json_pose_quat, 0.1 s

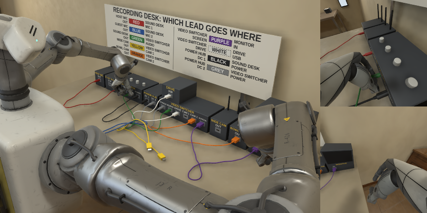R 499 -444 1092, 27 33 -91, 77 -64 0, 10, tips 17 32 122, 18 69 124, 7 47 80, -11 43 71. L 799 463 895, 36 -23 -90, 2 -97 26, 0, tips 18 -40 121, 19 -62 123, 7 -49 68, -11 -46 61. Base. Camera -210 -691 1609, 66 60 -45, 68 -73 0
{"right": {"position": [0.499, -0.444, 1.092], "rotation": [0.093, -0.885, -0.412, -0.197], "gripper": 0.010, "thumb": [0.017, 0.032, 0.122], "index": [0.018, 0.069, 0.124], "middle": [0.007, 0.047, 0.080], "ring": [-0.011, 0.043, 0.071]}, "left": {"position": [0.799, 0.463, 0.895], "rotation": [0.126, 0.975, 0.035, 0.181], "gripper": 0.000, "thumb": [0.018, -0.040, 0.121], "index": [0.019, -0.062, 0.123], "middle": [0.007, -0.049, 0.068], "ring": [-0.011, -0.046, 0.061]}, "base": [0.000, 0.000, 0.000]}

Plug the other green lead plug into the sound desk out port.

{"right": {"position": [0.500, -0.444, 1.092], "ring": [-0.011, 0.043, 0.072]}, "left": {"position": [0.806, 0.462, 0.895], "rotation": [0.126, 0.975, 0.034, 0.182], "thumb": [0.020, -0.060, 0.113], "index": [0.023, -0.044, 0.113], "middle": [0.007, -0.048, 0.068], "ring": [-0.011, -0.045, 0.061]}}
